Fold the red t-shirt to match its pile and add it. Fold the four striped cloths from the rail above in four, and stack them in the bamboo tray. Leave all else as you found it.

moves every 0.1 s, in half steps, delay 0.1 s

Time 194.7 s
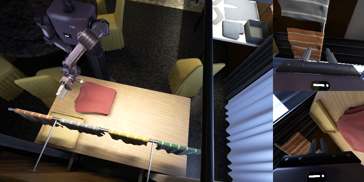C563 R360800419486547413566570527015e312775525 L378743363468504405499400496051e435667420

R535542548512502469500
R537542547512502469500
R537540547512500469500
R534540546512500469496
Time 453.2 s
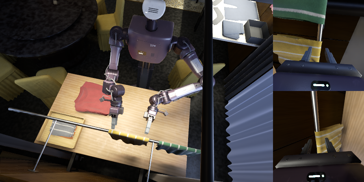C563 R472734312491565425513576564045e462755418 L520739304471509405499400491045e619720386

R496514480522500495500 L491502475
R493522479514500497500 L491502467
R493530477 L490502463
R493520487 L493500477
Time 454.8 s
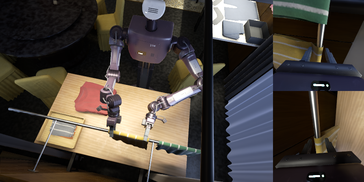C563 R470742305493576436516564575045e464748412 L517740293471509405499400491045e614722383

hold
hold
R499498504500500500497 L499498504500500500497
hold
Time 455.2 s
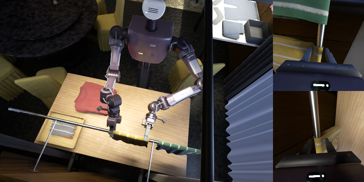C563 R470742304493576436516564575045e464748412 L517740293471509405499400491045e614722383

hold
hold
R501498504500500500497
L498498502498500500497
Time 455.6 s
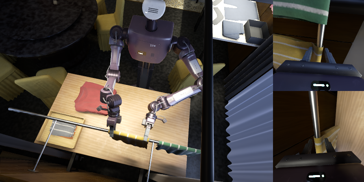C563 R470742305493576436516564575042e464748412 L517740293471509405499400491042e614722384

R498498502500500500497
L499496504500500500497
R499498504500500500497
L501498504500500498497
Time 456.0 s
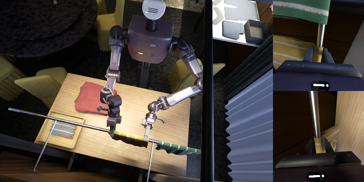C563 R470742304493577436516564575036e464748411 L517740293471509405499400491036e614722383

R499498504500500500497
L498498502500500500497
R499498504498500498497
L499498504500500500497
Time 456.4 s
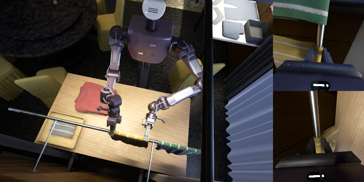C563 R470742305493577436516564575030e464748411 L518740293471509405498400491030e614722383

R499498504500500500497 L499498504
L499498504500500500497
R501500504500500500497
L498498502500500500497
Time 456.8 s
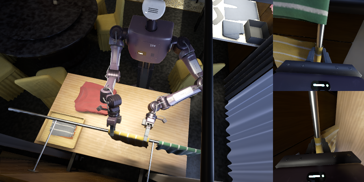C563 R470742305493576436516564575024e464748412 L517740293471509405498400491024e614722384

R499500504500500500497
L498498502498500500497
hold
hold
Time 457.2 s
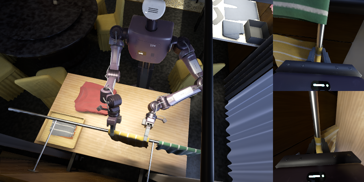C563 R470742305493576435516565575021e464748412 L517740294471509405499400491021e614722383

L500498502
R499498506 L501498506
R500494510 L500498510
R501492512 L501498512
R501492512 L501498514500500500497
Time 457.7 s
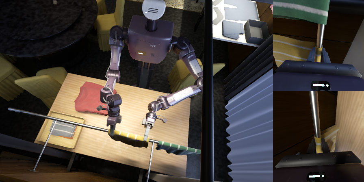C563 R470741305493576436516565575021e465748412 L518740294471508405499400492021e615722384

R501490514 L501498516
R501490514 L501498516
R503490512 L501498516e497494497
R503492512 L501498514
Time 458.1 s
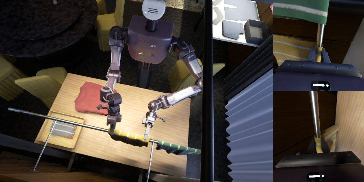C563 R470740306493576435516565575021e466748412 L518739296471508405499400492021e616722384

hold
hold
hold
hold
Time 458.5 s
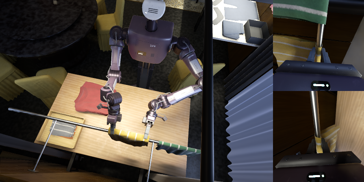C563 R470739306493576435516565575021e466748412 L518739297471508405499400492020e616720384

hold
hold
R498502502502500500497 L498500500500500500497
hold
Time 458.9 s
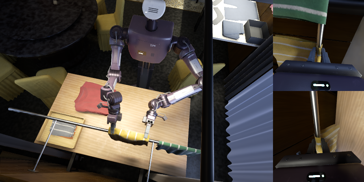C563 R471739307493576435516565574020e466748412 L518739298471508405499400492019e616720384

hold
hold
hold
R498504502
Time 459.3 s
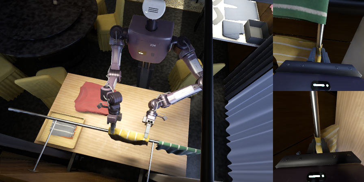C563 R471738307493576435516565575019e466748412 L518739298471508405499400492018e616721384

R498504500502500500497 L498500498500500498497
hold
R498506500502500500497 L499500496502500500497
hold
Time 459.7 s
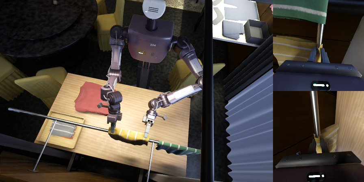C563 R471738307493576436516565575017e467748411 L518739298471508405498400492016e616721384

R498508498500500500497 L498500492500500500497
hold
R497510497502500500497 L498500492500500500497
hold
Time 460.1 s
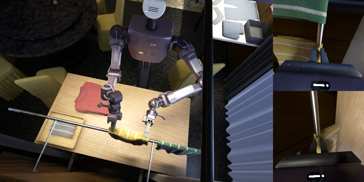C563 R471738308493576435516565574012e466748411 L518739299471509405498400491012e616721384

R497510495502500500497 L497500488500500500497
hold
hold
hold
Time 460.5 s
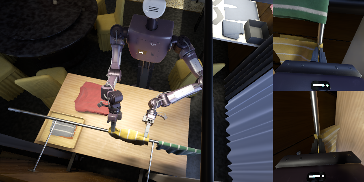C563 R471737308493576435516565574003e466747411 L518740299470509405498400491004e616721384

hold
hold
hold
hold
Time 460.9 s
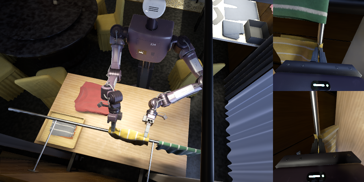C563 R471737308493576435516565574003e466747411 L518740299470509405498400491004e616721384

R497510495 L498496490
R497508497
L498496492
R498506498 L501496494
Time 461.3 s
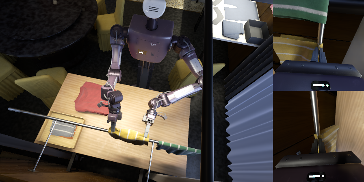C563 R471737308493576435516565575003e467747411 L518740299471509405498400491004e616721384

hold
L499496494
hold
hold
R498504500 L500496498
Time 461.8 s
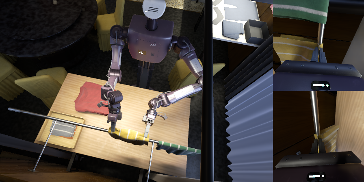C563 R471737308493576436516565575003e467748411 L518740299471509405498400491004e616721384

R498500502 L500494500
L500494502
R499498504 L501494504
R499496506 L501492506
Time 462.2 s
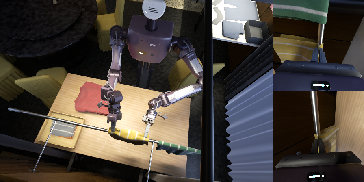C563 R471737308493576436516564575003e468748411 L519740299471510405498400491004e617721384

R499496506 L499492506
hold
hold
L499498504
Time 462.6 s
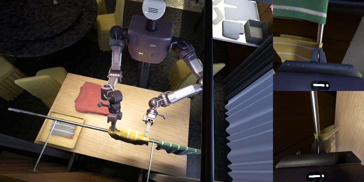C563 R471737308493576436516564575003e468748412 L519739300471509405498400491003e617720385

hold
R499498504
hold
hold
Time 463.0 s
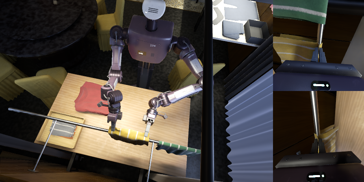C563 R471737309493576436516564575003e468748412 L519739300471509405498400491003e617720385

R499496506
L499498504
hold
L499500504
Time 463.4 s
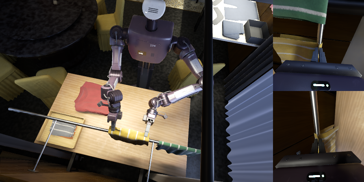C563 R471737309493576436516564575003e469748412 L519739300471509405498400491003e617720385

hold
hold
R499492513492500502500 L501488512
R502482526480500504500 L503474524
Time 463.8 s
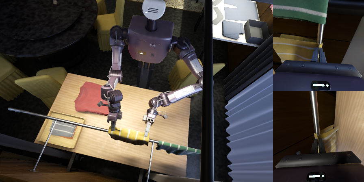C563 R471737309493576436516564575003e469748412 L519739300471509405498400491003e617720385

R504476536475500505500 L504464530502500500500
R504472538473500506500 L505462532
R506468536472498504500 L505462532
R505464534474498503500 L505458532
